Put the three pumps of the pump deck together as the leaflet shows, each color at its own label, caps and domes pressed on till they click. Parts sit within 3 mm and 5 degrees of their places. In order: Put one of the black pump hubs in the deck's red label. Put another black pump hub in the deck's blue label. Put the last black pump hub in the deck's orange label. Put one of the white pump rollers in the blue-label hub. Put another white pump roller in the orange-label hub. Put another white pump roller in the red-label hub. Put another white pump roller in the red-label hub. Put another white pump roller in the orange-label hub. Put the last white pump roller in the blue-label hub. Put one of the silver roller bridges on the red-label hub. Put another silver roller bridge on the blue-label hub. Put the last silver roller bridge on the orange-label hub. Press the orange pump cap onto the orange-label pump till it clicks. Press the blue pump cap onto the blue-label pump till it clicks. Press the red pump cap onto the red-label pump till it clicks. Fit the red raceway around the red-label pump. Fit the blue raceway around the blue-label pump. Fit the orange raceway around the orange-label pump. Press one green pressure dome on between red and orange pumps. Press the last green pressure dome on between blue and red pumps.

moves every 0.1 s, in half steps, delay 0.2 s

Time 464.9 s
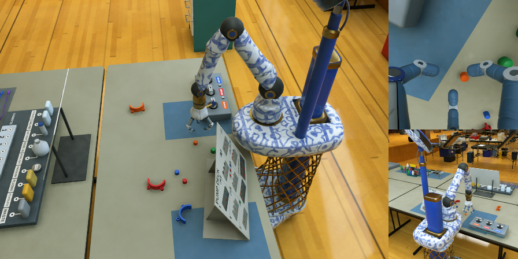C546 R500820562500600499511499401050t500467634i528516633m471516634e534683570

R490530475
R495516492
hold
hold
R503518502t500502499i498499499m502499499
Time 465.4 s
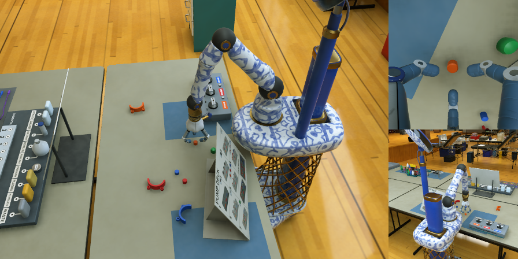C546 R495827552500600500511500401050t500467634i528516633m471516634e525689560

R503536502t500508499i493496499m507496499
R501540503t500511499i490494499m510494499
R501532503i489494500m510495500
R502522501t500508500i489494500m511494500
R502512501t500504500i495498500m505497500
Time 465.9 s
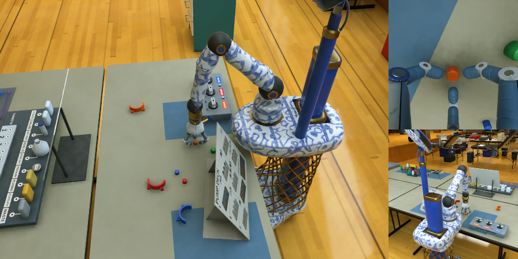C546 R496833552500600500511500401032t500476633i521512633m479512633e521693560

R500504500i496498500m505497499
R500502500t500499499i497498498m503498498
Rt500503497i492495494m508495494
Rt500507495i487493491m513493491
Rt500509494i487493490m514493490
Rt500508495i488494491
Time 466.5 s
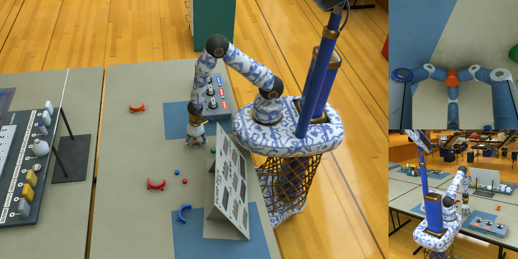C546 R496836552500600500511500401017t500481632i513507632m486507632e519695559

Rm513493491
R502496501
R501478503500502500500
R503456507500506500500
R511432527500512500500
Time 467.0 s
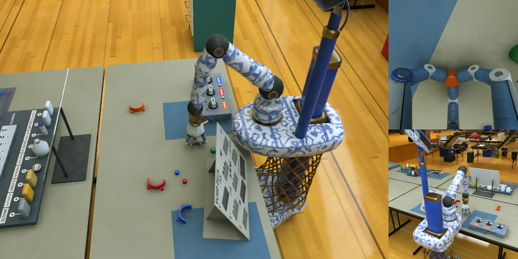C546 R496835552500600500511500401016t500481631i513507631m487507632e520694559

R522420550500518500500
R535430578501524498500e572446543
R544450598499528497500e565460547
R549466608498530499500e557470552
R551474612500530500500e553478551
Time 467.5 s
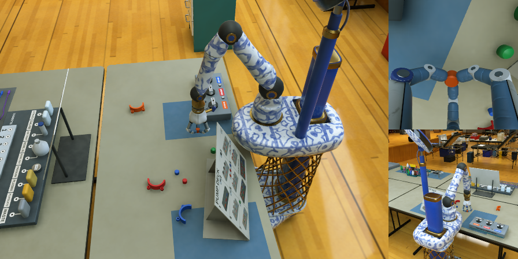C546 R500819562499600500498500400016t500481631i513507631m487507632e533682566

R550474614501530498500
R549474611501528498500
R549476608501524498500
R545478599501522498500
R534486575501516498500
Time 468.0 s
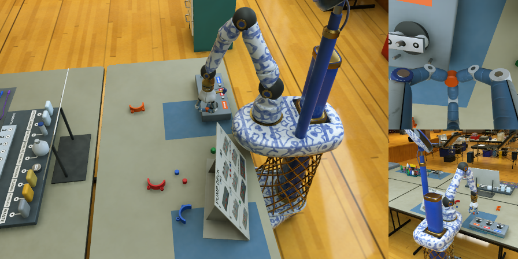C546 R514811594499600499469499405016t500481631i513507631m487507632e551676582

R520496549503508499500i488493491m512492491
R509500523503504499500
R503500507
hold
hold
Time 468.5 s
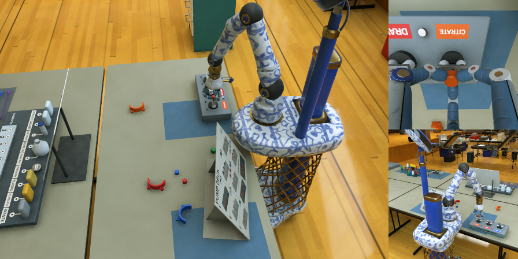C546 R520809608500600500460500408016t500481631i513507631m487507632e554675585

R498504499
R497508498
R497510498499500497500
R498512499
R500514500500500500500
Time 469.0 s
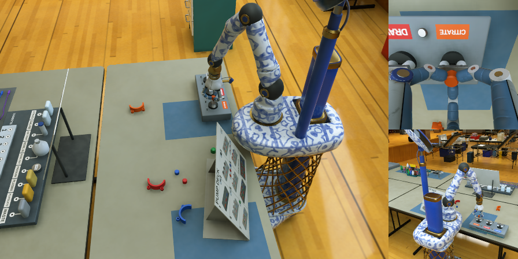C546 R520810608500600500460500409016t500481631i513507631m486507632e553676586

R500516500
R500514500
R498514499
R498514499
R497514501i487494492m513493491
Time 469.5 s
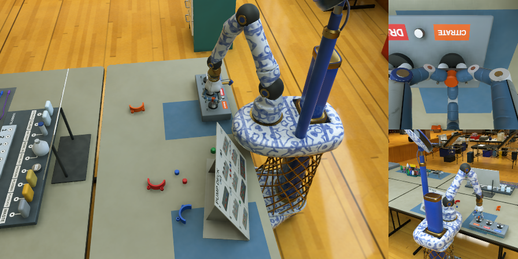C546 R520813608500600500460500409017t500481630i513506631m487507631e550677587

hold
hold
R498504499
R498494499
R498494499
hold
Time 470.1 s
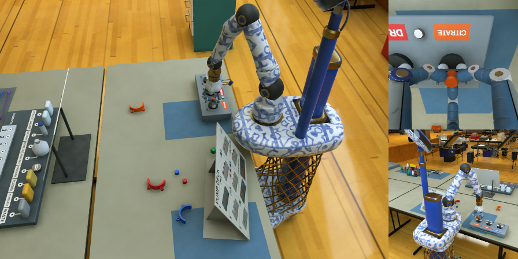C546 R520813608500600500460500409017t500481630i513506631m487507631e551677587

hold
Rt500504498i493497496m507496496
R499500502t500500499i499500500m501500500
Rt500499500i501500500m499500500
Rt500498500i501501500m499501500
Rt500498500i501501499m498501499
Rt500497500i502501499m498501499
Rt500493501i509506500m492505500
Rt500495501i510507500
R499494497t500501501i504503501m496503501
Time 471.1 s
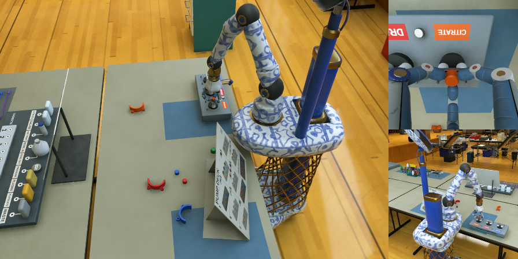C546 R520812608500600500460500409022t500477631i516508632m484508632e551677587

R499474494500502500500t500497501i504503501m495503501
R492454483500506500500t500494502i505504502m493504502
R476452449500512500500
R459468413500518500500
R448494389498522499500
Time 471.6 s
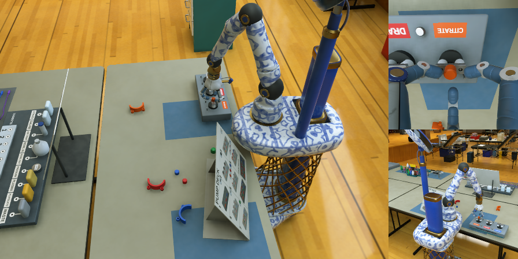C546 R519806605500600500457500410045t500469633i526515633m474515633e555674580

R445516383498524499500i501500500
R445526380497526501500
R444526377497526501500
R442526376499528502500
R443528379499528502500
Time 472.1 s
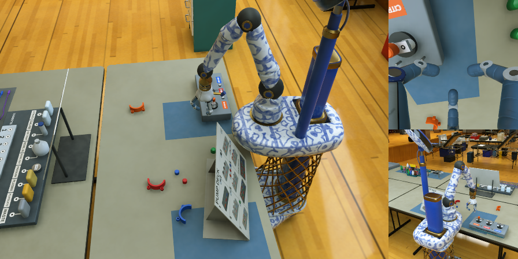C546 R507806579501600501440501420049t500467634i528516634m472516634e549674571

R444528377497530501500
R444528377497530501500
R444528377499528502500
R444528377499526502500
R442526376497526501500
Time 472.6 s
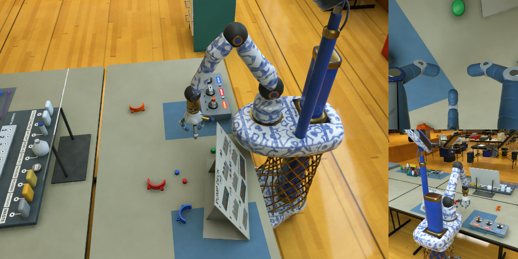C546 R491814544501600501420501440050t500467634i529516634m472516634e532684551

R443526379497526501500
R445526383499522502500
R450528393499518502500
R464534427498514503500
R480536461498508503500
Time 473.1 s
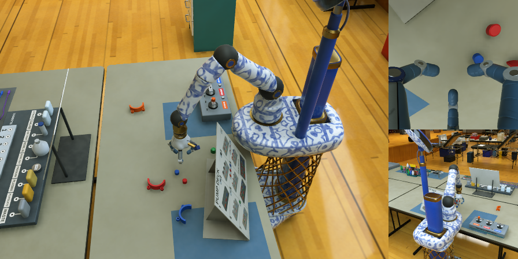C546 R478820516501600501409501458050t500467634i529516634m472516634e525694535

R491522485
R497508498
hold
hold
R498518503t500503499i497499499m503499499
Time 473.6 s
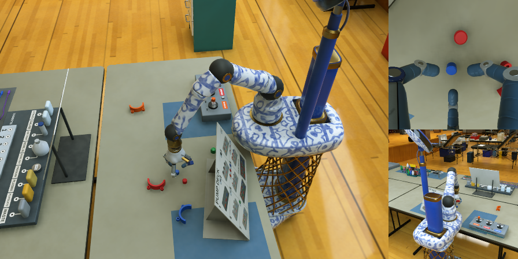C546 R473826505500600500407500464050t500467634i529516634m472516634e521702528

R498536506t500509499i492496499m507496499
R498542506t500511499i490494499m510495499
R499534504i490494499m510495499
R502522501t500506499i490494499m510494499
R502512501t500504500i495497500m505497500
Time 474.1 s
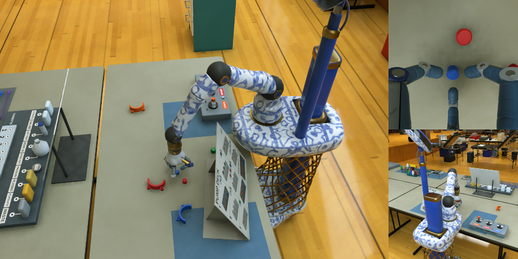C546 R472833506500600500407500464032t500477633i521512633m479512633e518707527

R500506500i496497500m504497500
Rt500498500i499499500m501499500
Rt500501497i494497496m506496496
Rt500506495i489494492m511494492
Rt500509494i487493490m513493490
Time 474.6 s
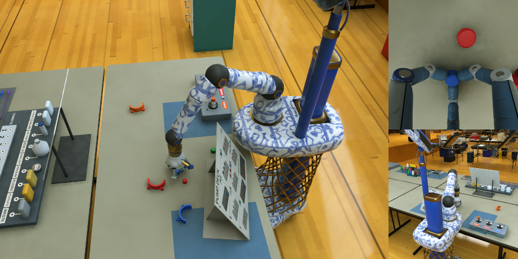C546 R472836506500600500407500464019t500480633i514508633m486508633e517708527

hold
Rm512494492
R502496501i488493492
R503476507t500508496
R506456520500496500500
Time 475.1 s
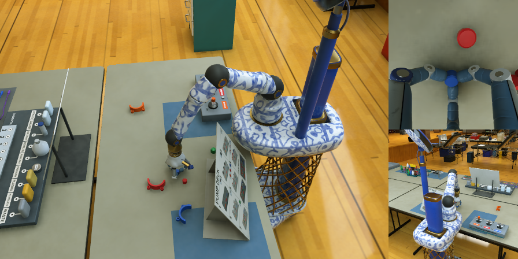C546 R473836506500600500407500464016t500481631i513507631m487507631e517708527

R515452560500492500500
R526462599500488500500
R533472622500484500500
R534480627501484498500
R535482633501482498500
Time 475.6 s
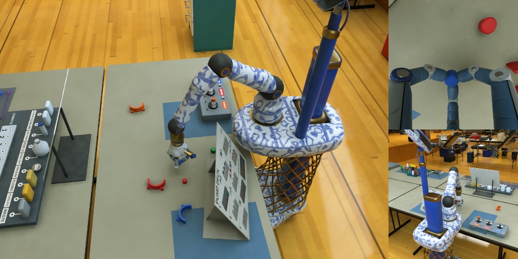C546 R476827518499600500409499459016t500481631i513507631m487507631e521698536

R535484633501482498500
R535484633503480499500
R536482631503480499500
R536482631501480498500
R535484633500478500500
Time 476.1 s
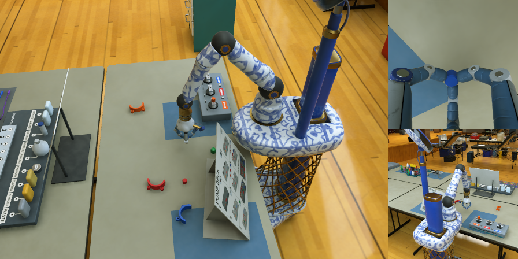C546 R486822555499600500418499443016t500481631i513507631m487507631e527687562

R535484633502478501500
R536482631503478499500
R536482631501480498500
R536482631501480498500
R536482631502480501500
